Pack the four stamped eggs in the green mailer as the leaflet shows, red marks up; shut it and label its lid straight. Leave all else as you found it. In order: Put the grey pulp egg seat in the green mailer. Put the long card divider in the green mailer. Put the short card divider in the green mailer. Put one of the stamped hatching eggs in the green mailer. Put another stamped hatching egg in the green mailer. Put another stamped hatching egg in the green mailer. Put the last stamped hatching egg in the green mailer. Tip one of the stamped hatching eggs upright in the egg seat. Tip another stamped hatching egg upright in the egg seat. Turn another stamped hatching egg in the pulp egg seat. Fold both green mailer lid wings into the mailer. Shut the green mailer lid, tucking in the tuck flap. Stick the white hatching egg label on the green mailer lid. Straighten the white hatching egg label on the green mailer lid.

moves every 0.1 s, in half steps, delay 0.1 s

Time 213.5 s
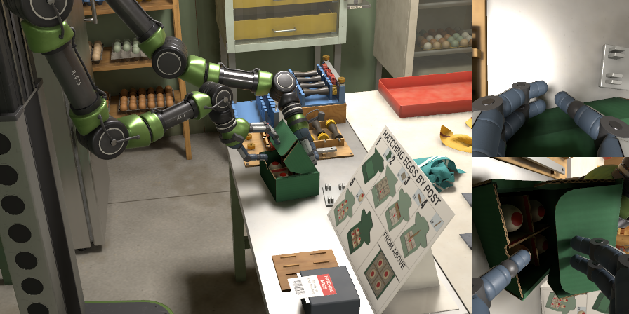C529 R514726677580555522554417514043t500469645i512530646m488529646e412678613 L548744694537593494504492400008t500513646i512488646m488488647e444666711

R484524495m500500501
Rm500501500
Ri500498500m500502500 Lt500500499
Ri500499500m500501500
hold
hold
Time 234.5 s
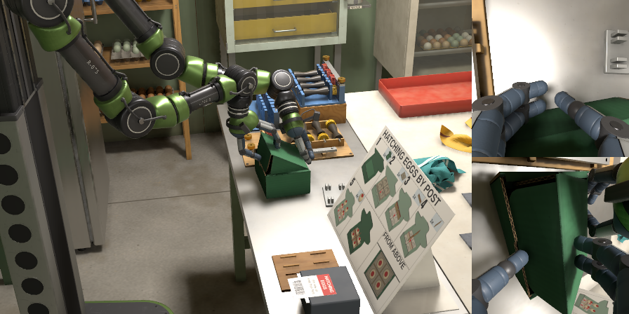C529 R513729682555583510581444514049t500467645i512533646m488533646e428670625 L544744696536593491495492400008t500513645i512488646m488488647e442668712

Rm500498500
Lt500500501
Ri500498500
R496500497
R491502496500498500500
R487504496500496500500m500497501
R487508496
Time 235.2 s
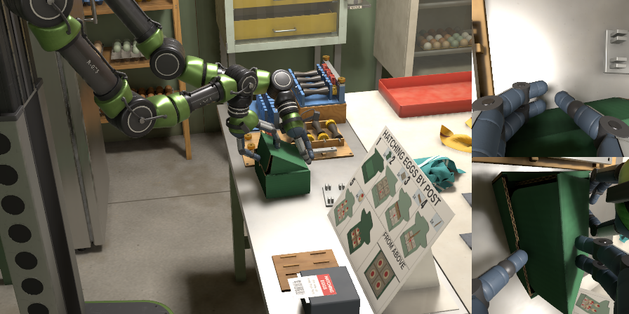C529 R512729682555583510582445515051t500466646i512534646m488534646e428670625 L544744696537593491495492400008t500514646i512488646m488488647e442668712

R488510495i500497500m500496500 Lt500500499
R489514496
R491512496i500497500
Ri500497500m500496499
R496502497
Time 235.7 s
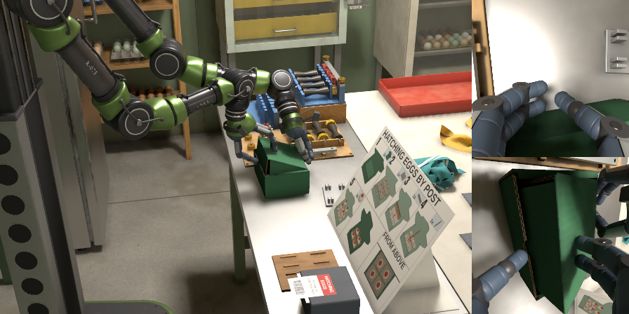C529 R510732681554583510582445516050t500466646i512534647m488534647e426671624 L544744696537593491495492400008t500513645i512488646m488488647e442668712

Ri500497500
hold
hold
R489508496501500497500
R479518495
R478526496501500497500
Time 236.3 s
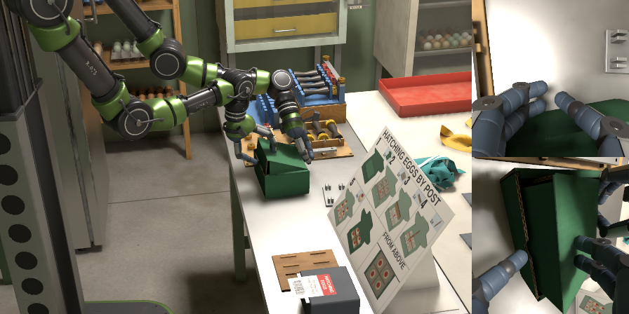C529 R510732681555583510581444516049t500466646i512533647m488533647e426672624 L544745696537593491495492400008t500513645i512488646m488488647e442668712

R482528496
R489528496
R492524497
R495520498
R495518498m500498500
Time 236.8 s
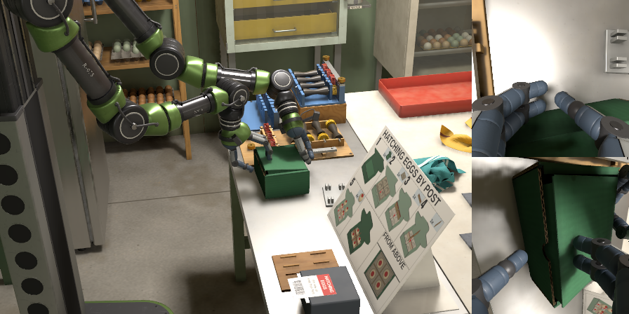C529 R507738681556582511581443516049t500466646i512533647m488532646e423673623 L544744696537593491495492400008t500513645i512488646m488488647e442668712

R495514498i500498499
R497510499m500499500
R497506499
hold
R499504498500500500500
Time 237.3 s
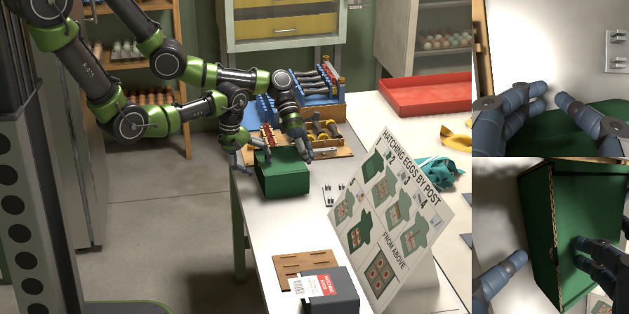C529 R506741681556582511581443516049t500466646i512532646m488532646e423673623 L544744696537593491495492400008t500513645i512488646m488488647e442668712

R499502498
Ri500498500
hold
Rm500499500
R499500498
R499492498 L503496501
R496482497 L507488501
R489464496 L512466501
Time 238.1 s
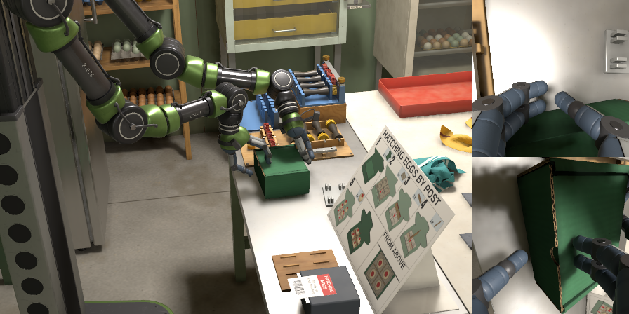C529 R506741681556582511581443516049t500466646i512532646m488532646e423673622 L544744696537593491495492400008t500513645i512488646m488488647e442667712

R483452488502500499500t500504500i500496500m500496500 L508444503t500498500i500502500m500502500
R493456450505498497500t500512500i500488500m500488500 L493432513494494505500t500495498i500504498m500505498
R509472408510498493500t500512500 L474436524486490512500t500498500i500501500m500501500
R521494373512498489500t500511500i500489500m500489500 L461452533478484518500t500494497i500505498m500505498
R520510358513498487500t500507498i500495499m500495499 L455468539474482520500t500501501i500499501m500499501
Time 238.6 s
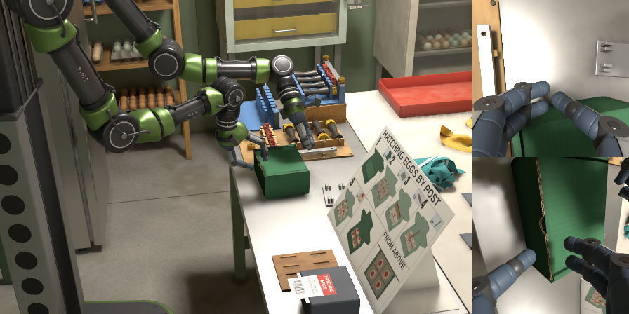C529 R506733671558580514579441514028t500477646i512521646m488522646e418676617 L544733699533593487500487401002t500510644i512491646m488491646e441668713

R515518353512498483500t500503500i500498500m500498500 L453472544472482521500t500496499i500503499m500504499
R508518352511498481500t500507498i500496499m500496499 L449468546472482521500t500491496i500507497m500508497
R504514352508498480500t500515494i500489496m500489496 L447460547472482521500t500502501i500498501m500498501
R501512352508498480500t500502500i500498500m500498500 L446456548472482521500
R501508352505500479500t500494503i500503502m500502502 L446460548472482521500t500506503
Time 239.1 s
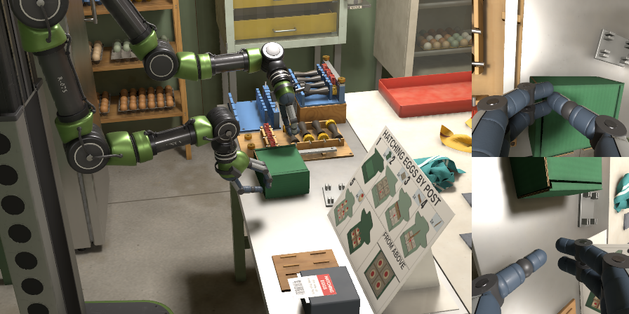C529 R509736640567571522571430510005t500490642i512512644m488513644e404681602 L533726708522593472516468407000t500507643i512493645m488494645e435671718

R501506352504502478500t500491504 L448468544472482521500i500498501
R506502353503502479500i500503501 L463478530481488516500
R508502352501504479500m500501500
R513502352501504479500
R515504353501504479500 L499500498500500500500
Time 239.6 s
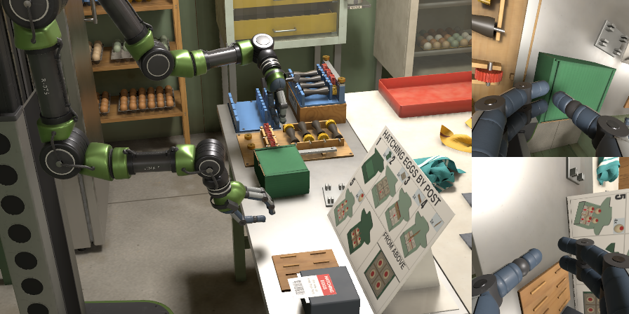C529 R510737608577559524560420507017t500482646i512517647m488517647e393682598 L525721715514591460529458414003t500511645i512490647m488491647e431672722

R515506353503504479500
R514506354503506479500
R508504352503506479500 L497498499
R506504351502508477500
R499502352499508476500
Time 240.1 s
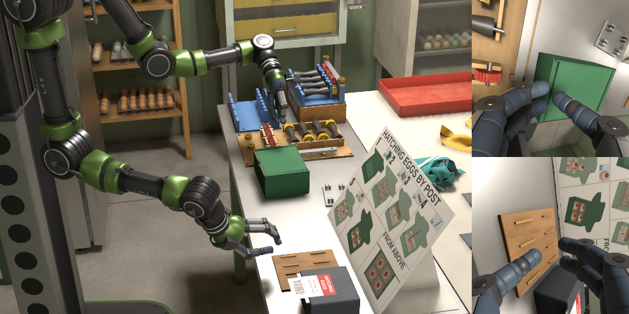C529 R514738576586546523546411504018t500482646i512517647m488517647e395682597 L525721715514591460529458414004t500511646i512490647m488491647e431672722

R496502354499510476500
R492500361495510478500
R491498372496510479500
R498496394495510482500
R506496419495508487500
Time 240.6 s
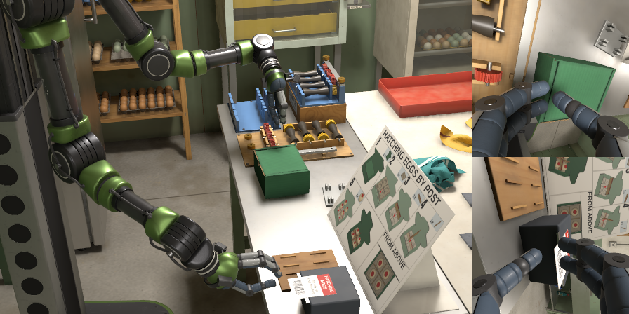C529 R513738546594530517530405503018t500482646i512517647m488517647e402681591 L525721715514591460529458414004t500511646i512490647m488491647e431672722

R507498452496506493500
hold
hold
hold
hold
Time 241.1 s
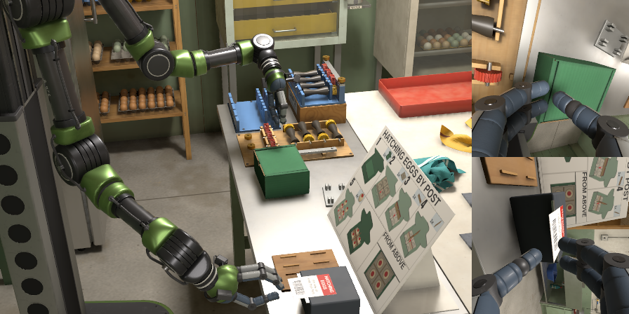C529 R514738537595526514526404504018t500482646i512517647m488517647e405680586 L525721715514591460529458414004t500511646i512490647m488491647e431672722

hold
R517502507t500501500
R533506512501502497500i500499500m500499500
R543508514
R541506511
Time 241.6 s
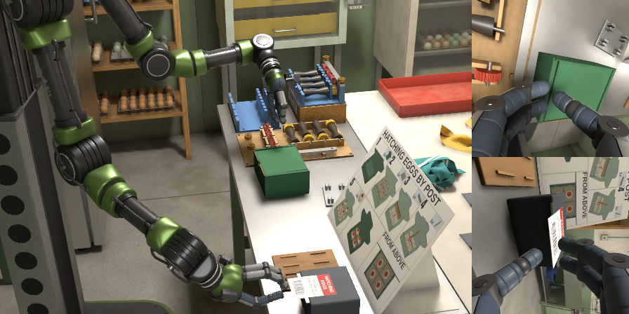C529 R518739539596526513526403503017t500483646i512517647m488517647e406680586 L525721715514591460529458414004t500511646i512490647m488491647e431672722

R530502507
R521500503
hold
R503498501
hold
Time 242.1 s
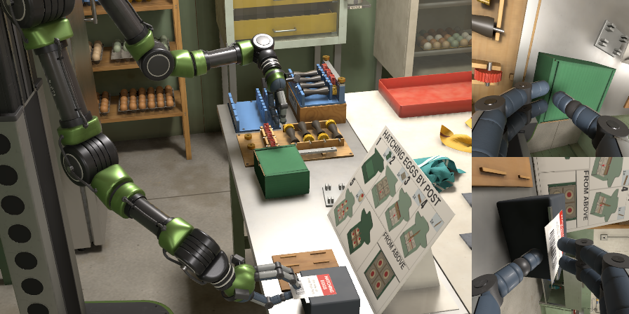C529 R524740540596525513525403503016t500483646i512516646m488516647e411679584 L525721715514591460529458414004t500511646i512490647m488491647e431672722

Rt500505500i500496500m500496500
Ri500495500m500495500
Rt500506500i500495500m500495500
Rt500506500i500495500m500495500
Rt500506500i500495500m500495500
Rt500505500i500495500m500495500
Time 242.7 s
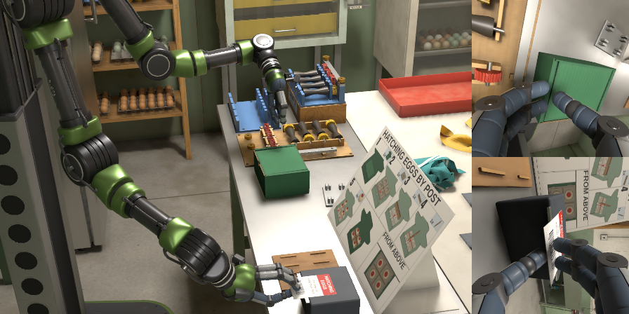C529 R524739540596525513525403503004t500489646i512511647m488511647e411679584 L525721715514591460529458414004t500511646i512490647m488491647e431672722

Ri500495500m500495500
Rt500504498i500497499m500497499
Rt500508496i500495497m500495497
Rt500512494i500493496m500492496
Rt500511494i500492496m500492496
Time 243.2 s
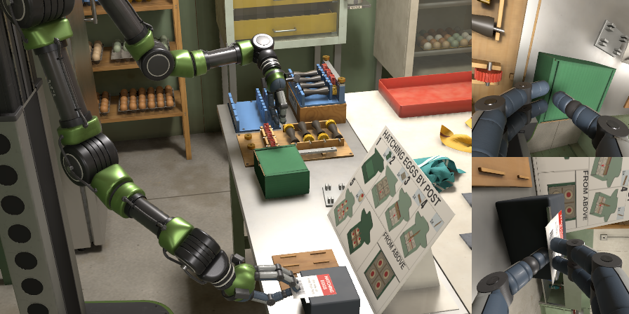C529 R524739540596525513525403503000t500493646i512508647m488508647e411679584 L525721715514591460529458414004t500511646i512490647m488491647e431672722

Rt500511495i500491496m500491496
hold
R493498499
R486498498
R479496497
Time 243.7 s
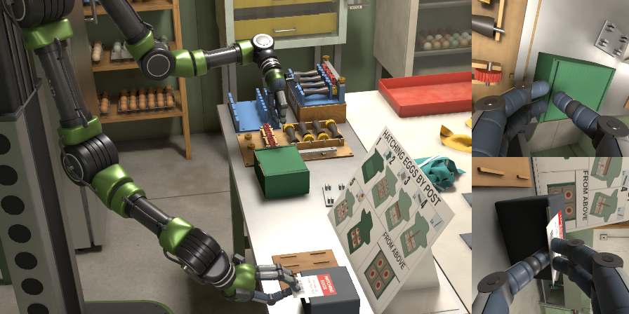C529 R524739540596525513525403503000t500494645i512508646m488508647e411679584 L525721715514591460529458414004t500511646i512490647m488491647e431672722

R471492497
R467486497
R470480497
R471470497
R471460497
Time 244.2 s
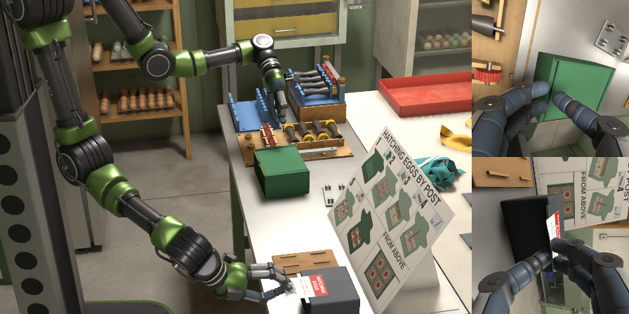C529 R519737539596525513525403503000t500495645i512508646m488508647e407680586 L525721715514591460529458414004t500511646i512490647m488491647e431672722

R476440497
R479428497
R486444498
R493470499
hold
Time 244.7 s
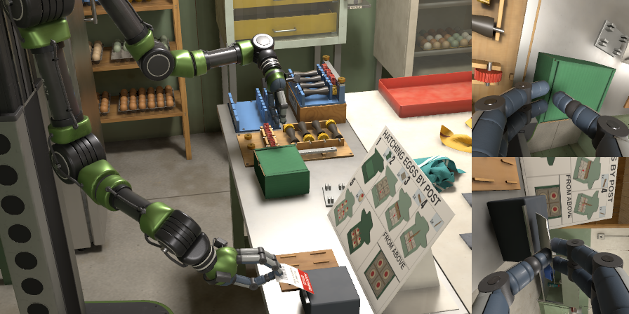C529 R514726539596526513525403503000t500495645i512508646m488507646e402681589 L525721715514591460529458414004t500511646i512490647m488491647e431672722

hold
R500498500
hold
hold
R506490542498496505500
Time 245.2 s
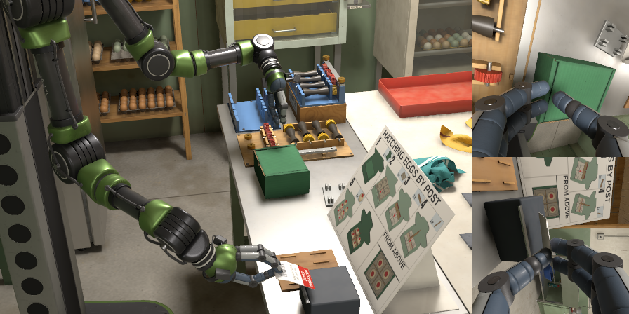C529 R514725539596526513525403503000t500495645i512508646m488507646e402681589 L525721715514591460529458414004t500511646i512490647m488491647e431672722

R515484582498494510500
R518484616497492513500
R516490629497494513500
R510494631496494513500
R509496632496494513500
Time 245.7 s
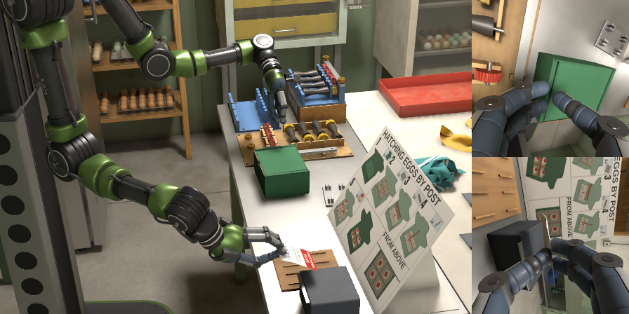C529 R517723555593532516532405505000t500495645i512508646m488507646e398681594 L525721715514591460529458414004t500511646i512490647m488491647e431672722

R503494631495494512500
R502492631496496509500
R499488631495496507500
R497486631496498506500
R497484631498498505500
